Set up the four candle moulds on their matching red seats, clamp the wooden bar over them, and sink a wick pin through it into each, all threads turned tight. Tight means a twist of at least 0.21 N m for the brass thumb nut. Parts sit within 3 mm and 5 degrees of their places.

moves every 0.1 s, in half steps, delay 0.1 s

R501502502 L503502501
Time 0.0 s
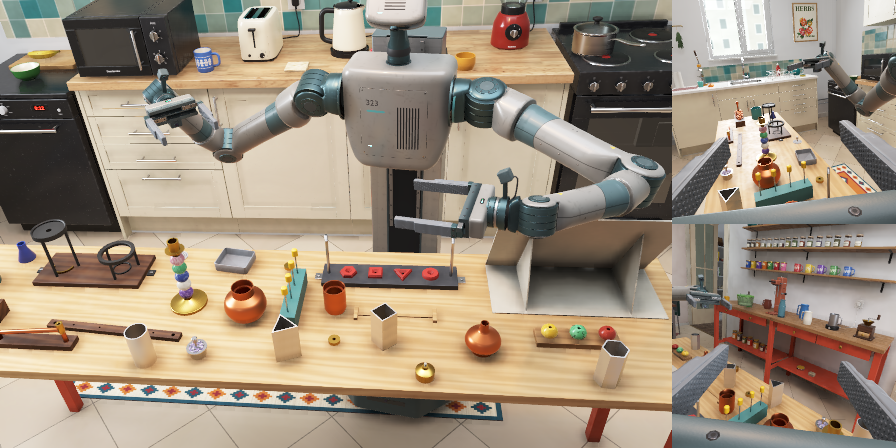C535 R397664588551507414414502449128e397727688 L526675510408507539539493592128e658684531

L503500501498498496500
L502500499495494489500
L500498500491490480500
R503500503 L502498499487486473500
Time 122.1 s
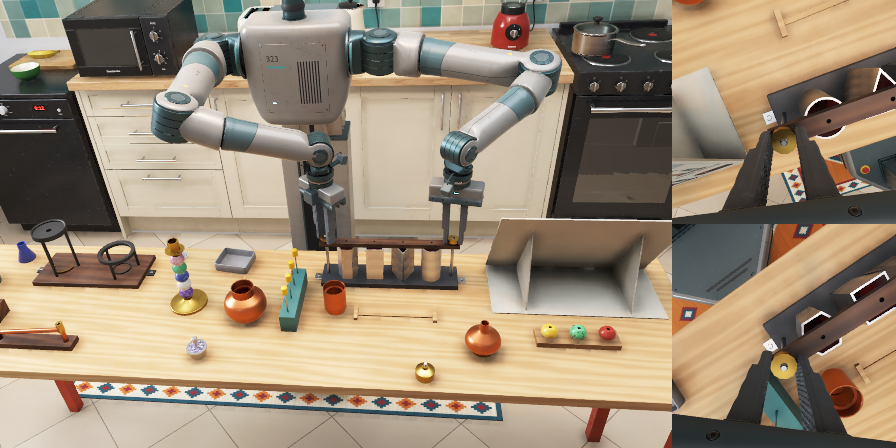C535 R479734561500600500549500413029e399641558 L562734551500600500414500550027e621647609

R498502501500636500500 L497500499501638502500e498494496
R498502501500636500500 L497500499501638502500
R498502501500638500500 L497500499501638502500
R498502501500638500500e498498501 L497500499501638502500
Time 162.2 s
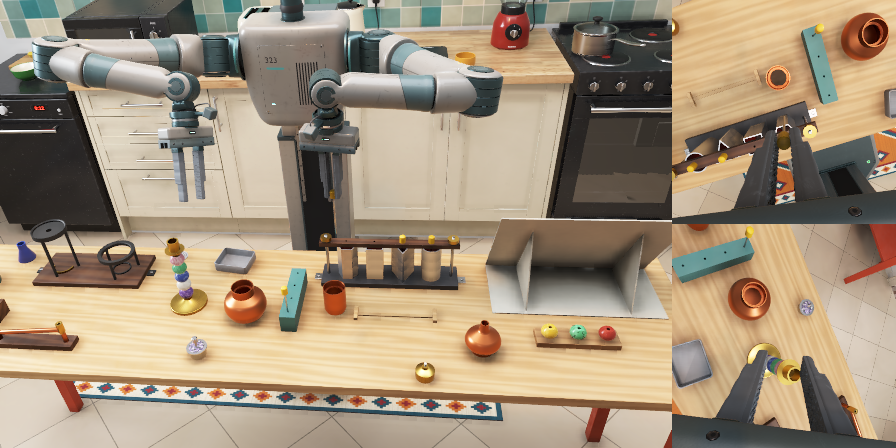C535 R401690548499591458437467430039e321617601 L492689546500600499404500528015e578634560

L607512560
L585544551
L562570538
L534576522
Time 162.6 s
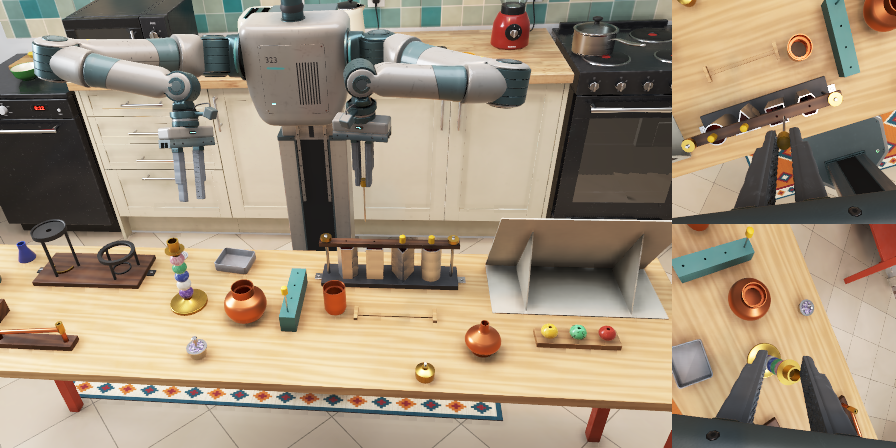C535 R401690548499591458437467430039e321617601 L507690555500600499404500528015e591636569

L515564508
L502538504e502508504
L499518503
hold
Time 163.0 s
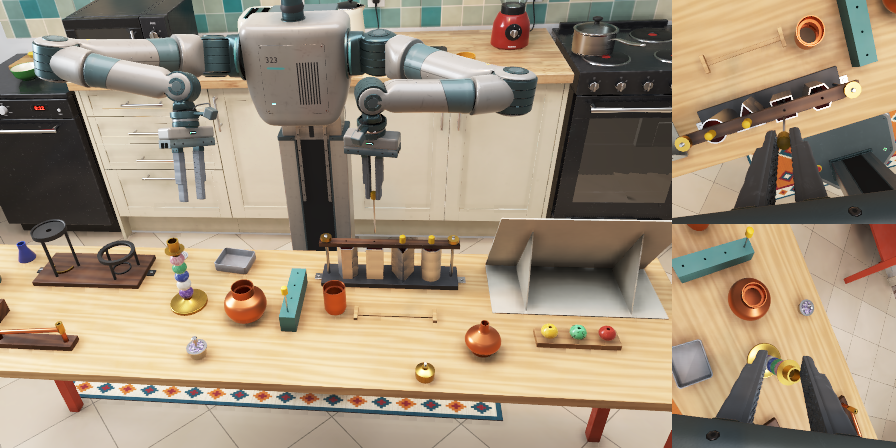C535 R401690548499591458437467430039e321617601 L512702557500600500404500528015e595642572

hold
L501502502
hold
hold
hold
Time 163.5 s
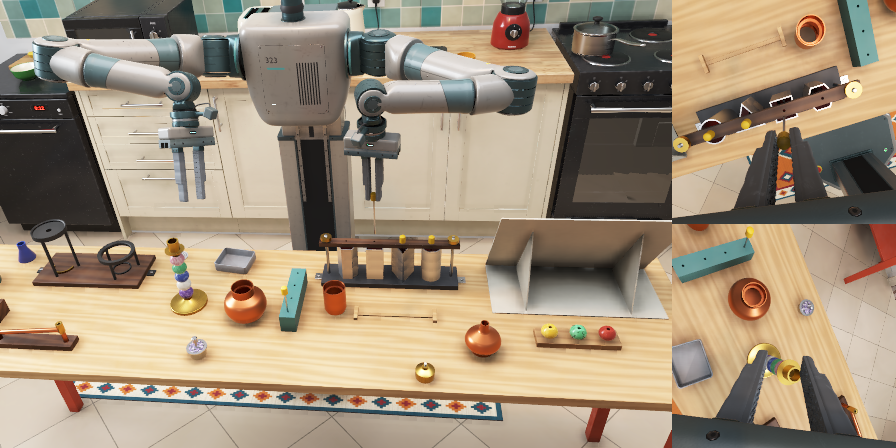C535 R401690548499591458437467430039e321617601 L512702557500600500404500528015e595642572

L498502501
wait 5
L500502500497500499500
L499504498496500500500
L499506498
L498510501496500502500
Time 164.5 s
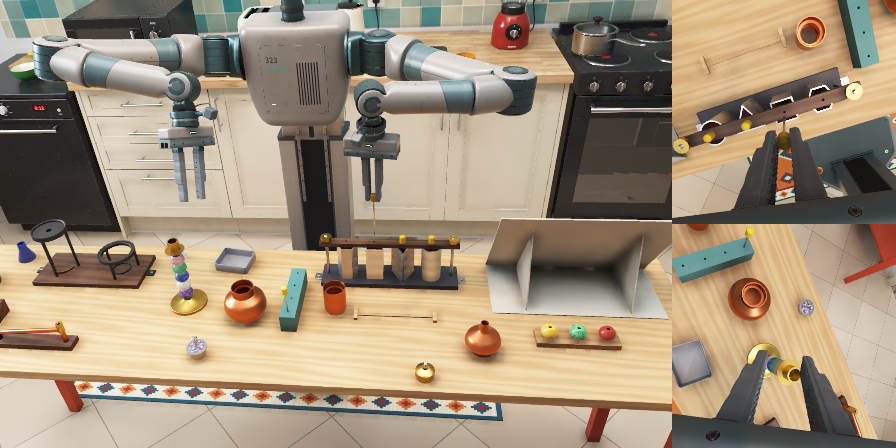C535 R401690548499591458437467430039e321617601 L512702557500600499404501528015e595642572

L499514503
L501516502
L501516502
L501516502
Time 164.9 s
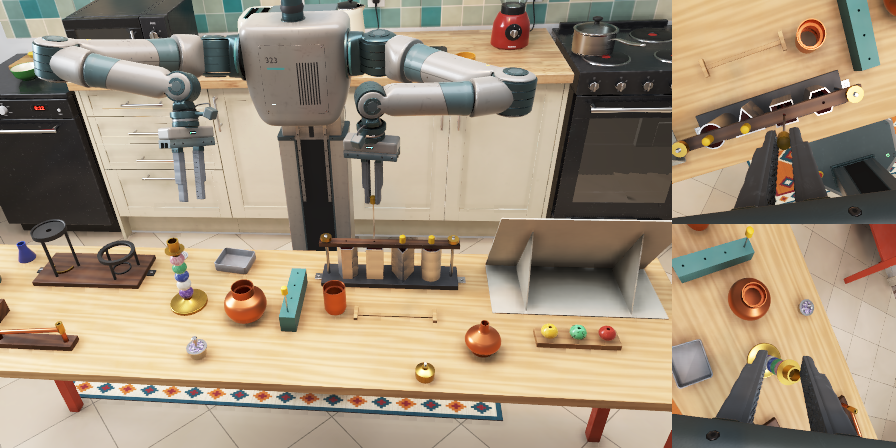C535 R401690548499591458437467430039e321617601 L511705557500600497404500528015e595644572

L499514503
L499514503
L499514503
hold
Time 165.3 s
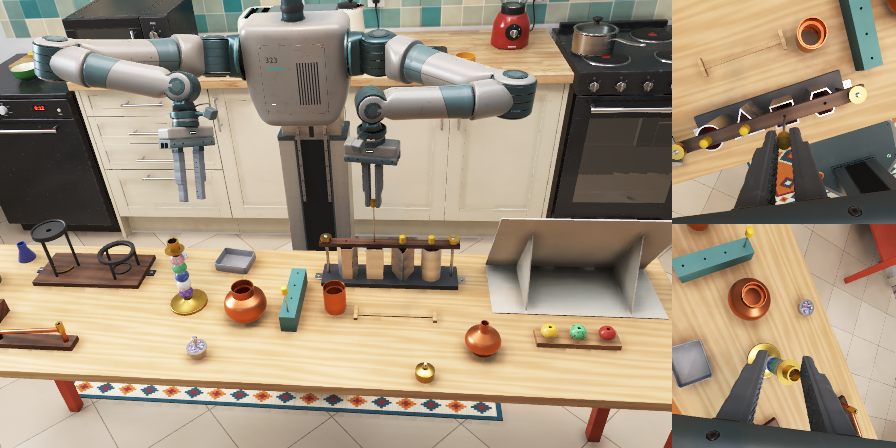C535 R401690548499591458437467430039e321617601 L511707557500600498404500528015e595645572

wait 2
L501502502
hold
L501504502
L499522503
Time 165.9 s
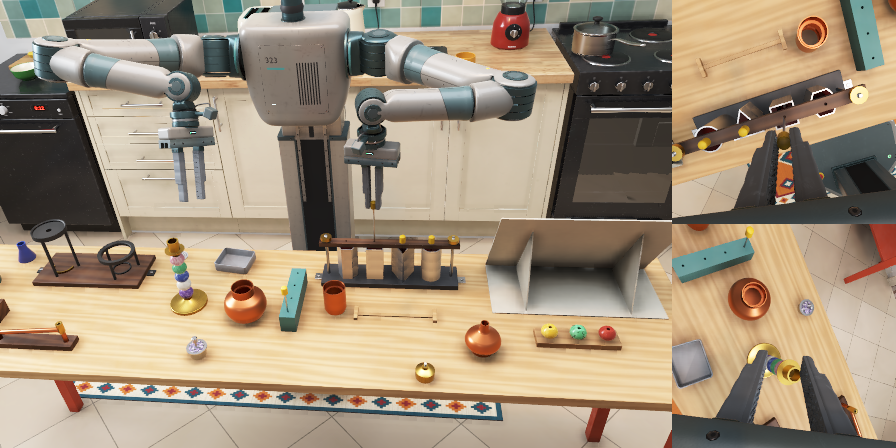C535 R401690548499591458437467430039e321617601 L511708557500600497404500528015e595646573

L499544503
L499570503
L501586502
L501592502
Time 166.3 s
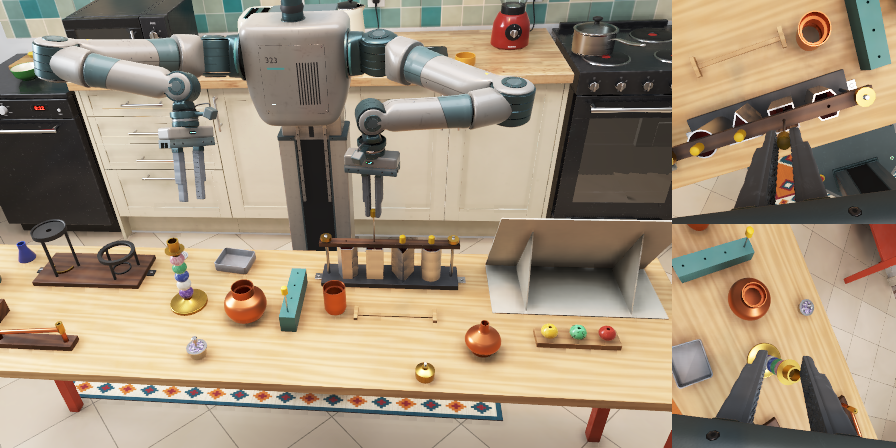C535 R401690548499591458437467430039e321617601 L511718557500600498404500528015e595652573

L501586502e497536503
L501570502
L501552502
L499536503
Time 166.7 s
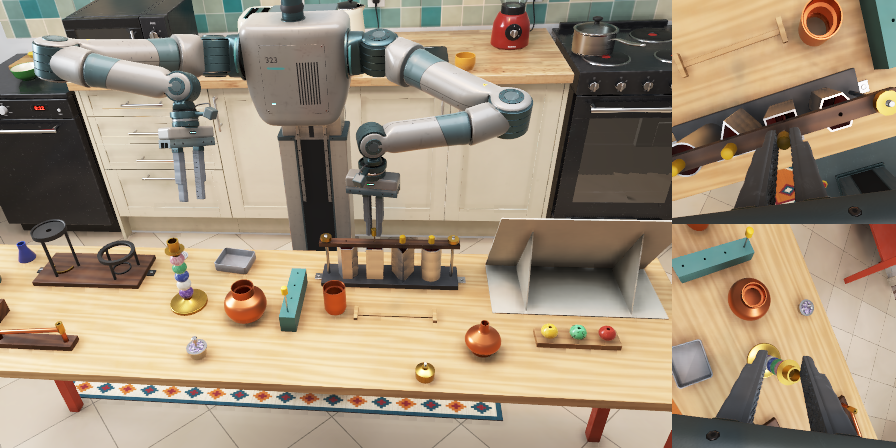C535 R401690548499591458437467430039e321617601 L511731557500600498404500528015e595658574

L499526503
L501516502
L501510502
hold
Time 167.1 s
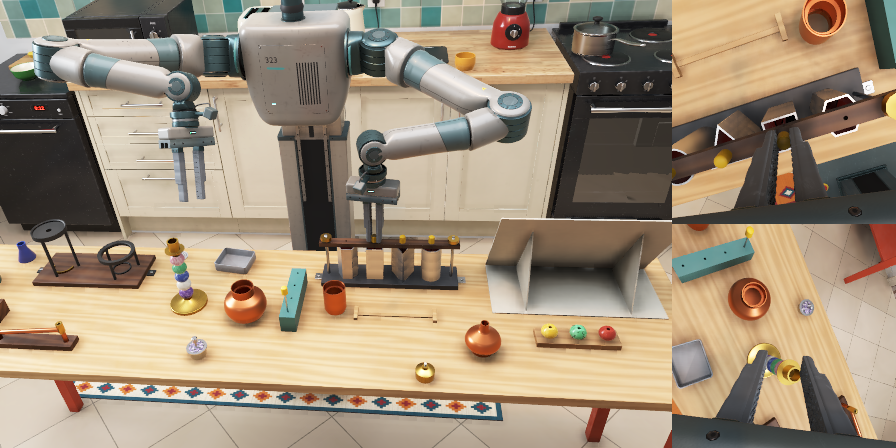C535 R401690548499591458437467430039e321617601 L511735557500600498404500528015e595660574

hold
L498502501500500500510
hold
hold
L501500502
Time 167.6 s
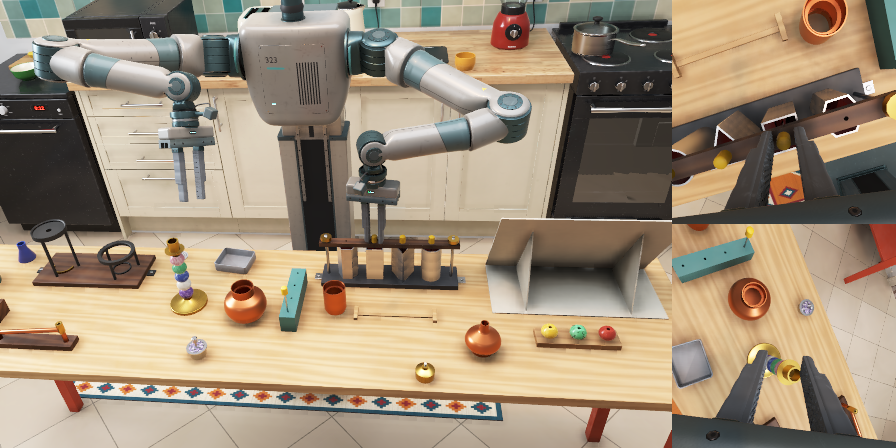C535 R401690548499591458437467430039e321617601 L511735557500600498404500528025e594660574

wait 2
L499498503
L499480503
L497456499
L487430491
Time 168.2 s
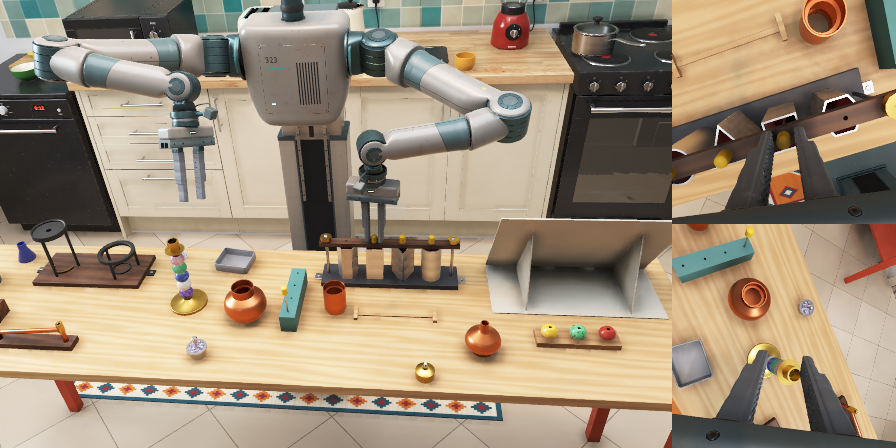C535 R401690548499591458437467430039e321617601 L511733557500600498404500528025e595659574

L471416480500500500511
L445428462e445454448
L421452444502500499500
L407478433
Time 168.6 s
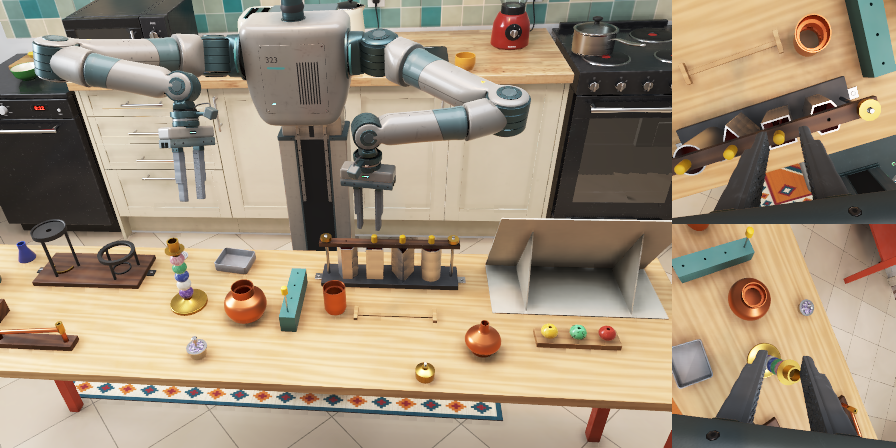C535 R401690548499591458437466430039e321617601 L507721553499600498404500528036e591653569

L401496429
L400510427500500500500
L400518427
L401524429
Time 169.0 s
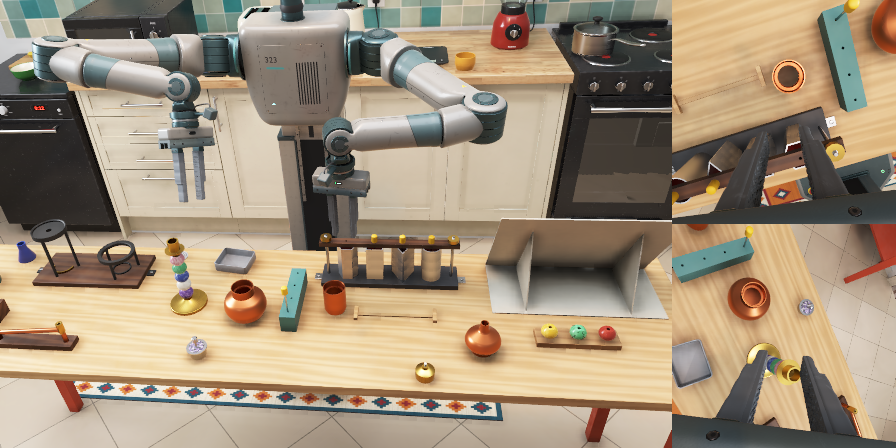C535 R401690548499591458437467430039e321617601 L488719539500600499404500528036e569653555

L401528429500500500500
L403534428
L404538430
L409540432
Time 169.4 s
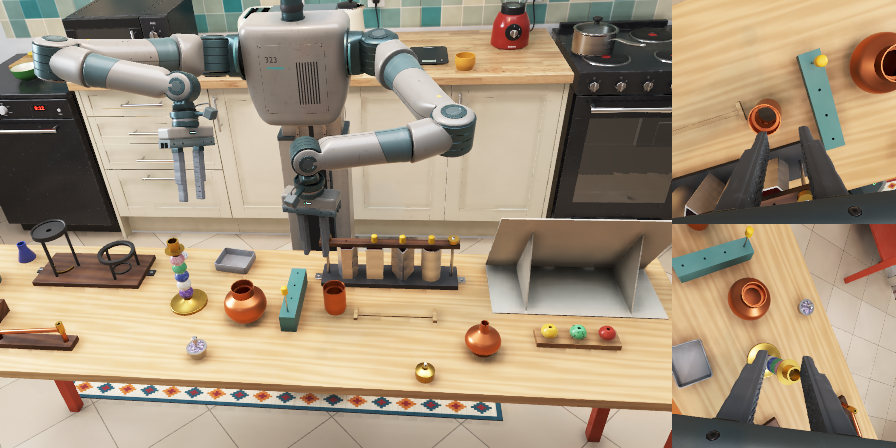C535 R401690548499591458437467430039e321617601 L473723528501600500404501528036e554655550

L417540439
L435534451498500501500
L453528465
L475516479
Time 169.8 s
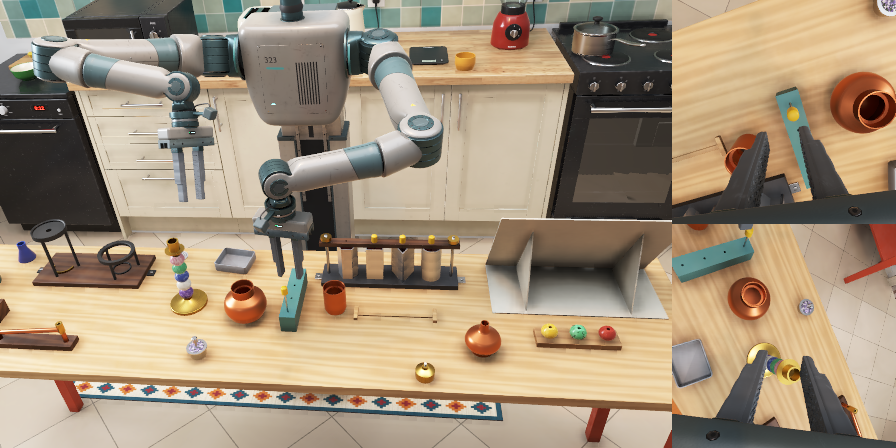C535 R400690548499591458437467430039e321617601 L456729516501600501404501528036e534659546

hold
hold
hold
hold
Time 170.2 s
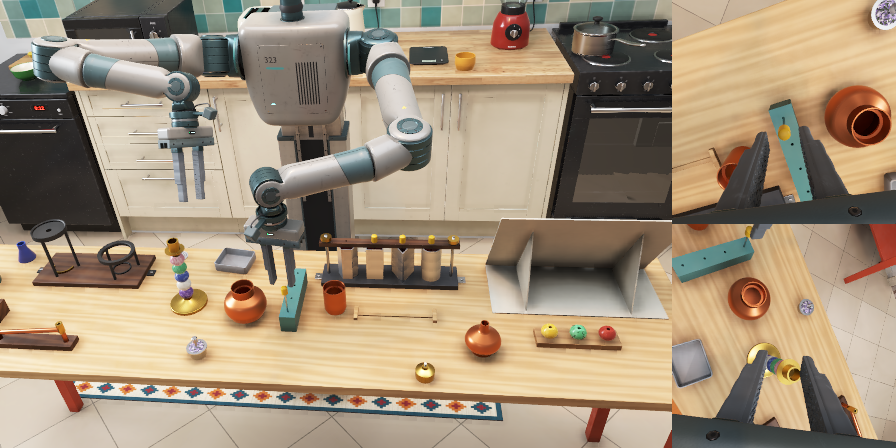C535 R400690548499591458437467430039e321617601 L454731514501600500404500528036e533659546

hold
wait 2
L505500502
hold
hold
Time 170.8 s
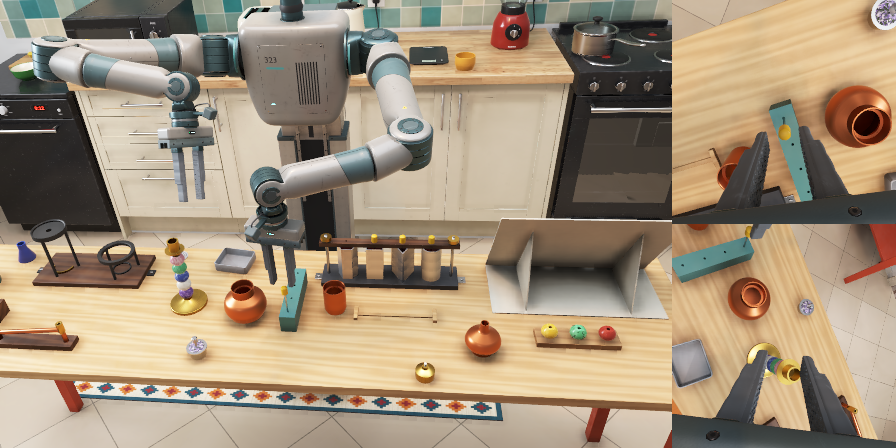C535 R400690548499591458437467430039e321617601 L454731514500600500404500528036e533660546

hold
L499520503
L500538504
L500548504e495516503
L502540504e496510502
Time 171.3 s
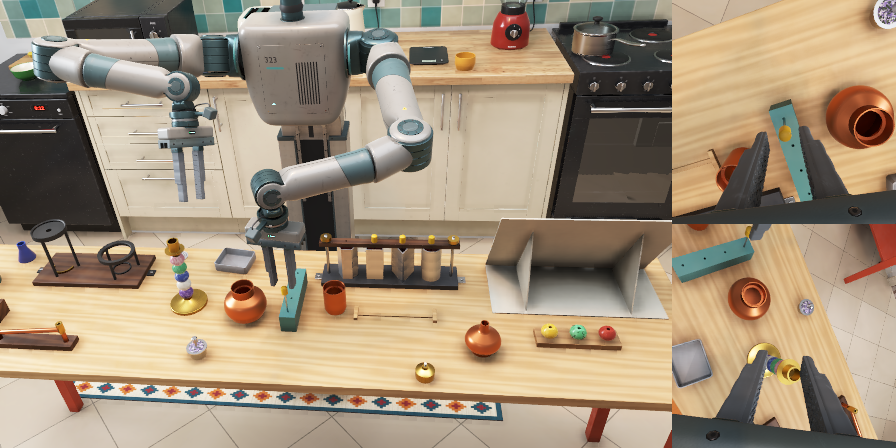C535 R400690548499591458437467430039e321617601 L454735514501600500404501528036e533662546

L502526504
hold
L501504502
L501500502500500500464
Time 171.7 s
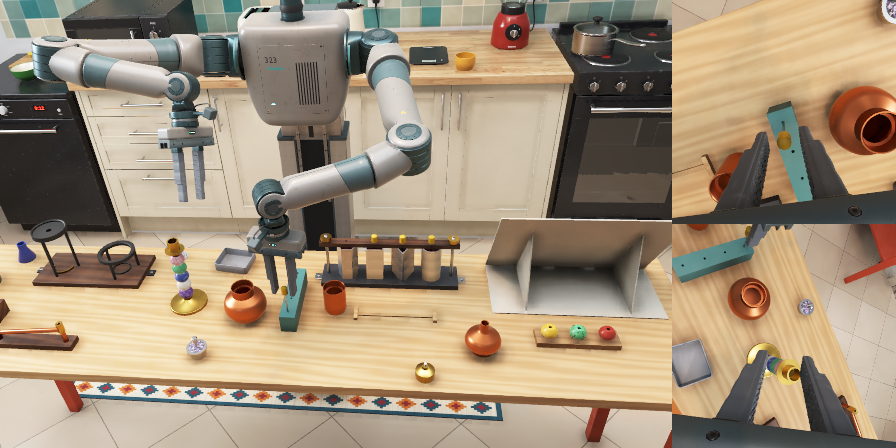C535 R400690548499591458437467430039e321617601 L454739514501600500404500528036e532663547

hold
hold
L503502501
hold
hold
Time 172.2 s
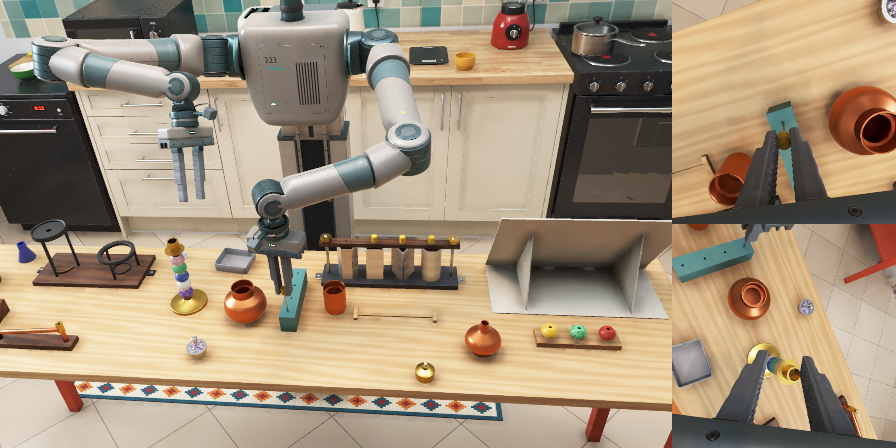C535 R400690548499591458437467430039e321617601 L454739514501600500404501528015e532663547

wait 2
L501478502
L501452502
L501416502
L502394504
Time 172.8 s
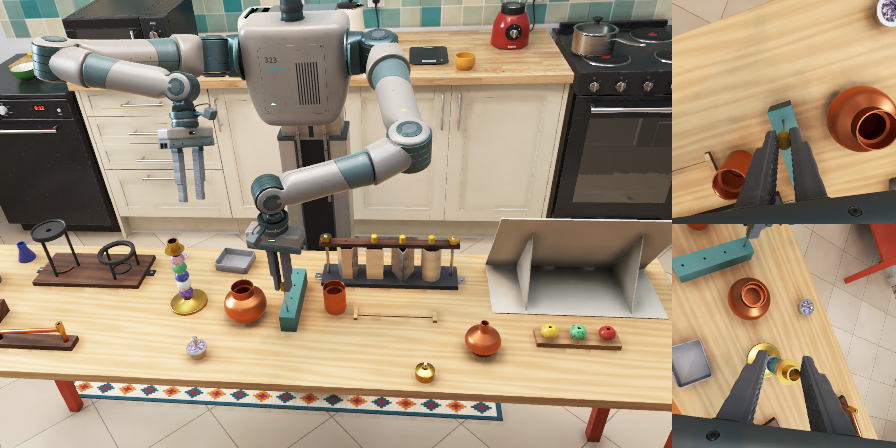C535 R400690548499591458437467430039e321617601 L454732514500600500404500528015e533659546

L504378505
L509376509
L529394533
L552416560
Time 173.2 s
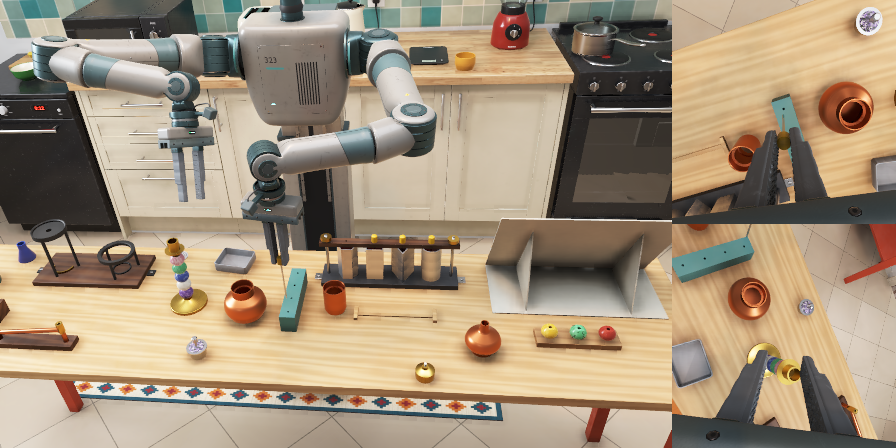C535 R400690548499591458437467430039e321617601 L455711516500600500404500528015e535648545

L573440581
L582454592
L587462596
L586464599
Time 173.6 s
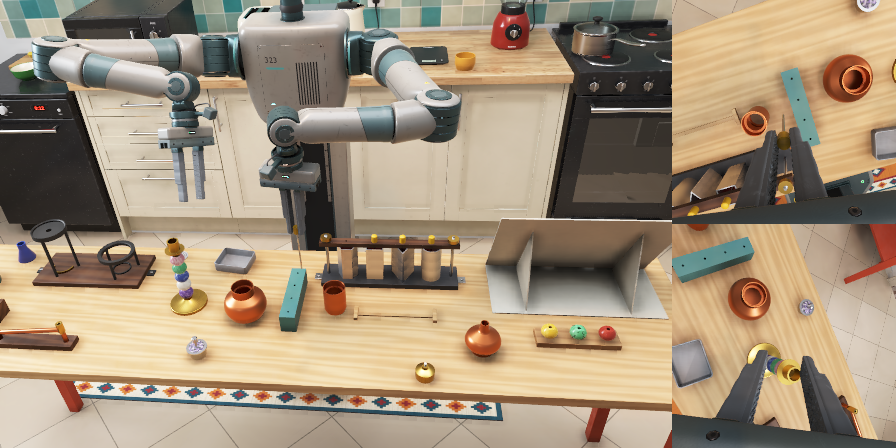C535 R401690548499591458437467430039e321617601 L468701531500600499404500528015e551643548

L586464599
L586464599
L586464599e580468535
L582472596
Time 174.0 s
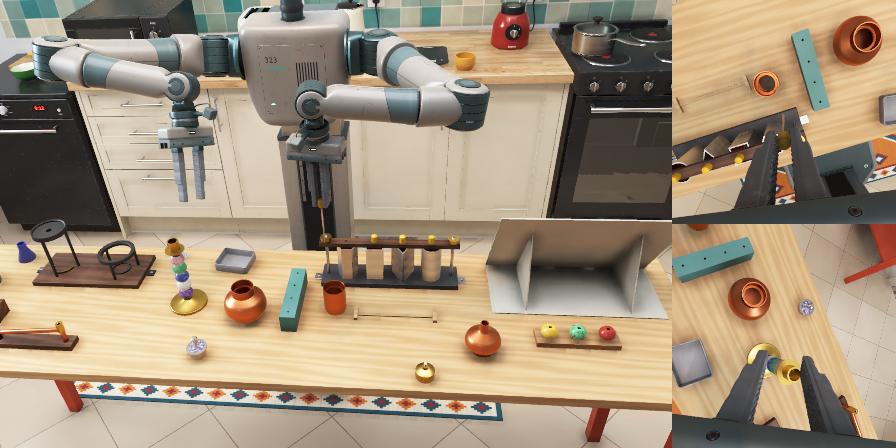C535 R400690548499591458437467430039e321617601 L481695545500600499404500528015e563641552

L568504581
L550540561
L529560535
L514558516
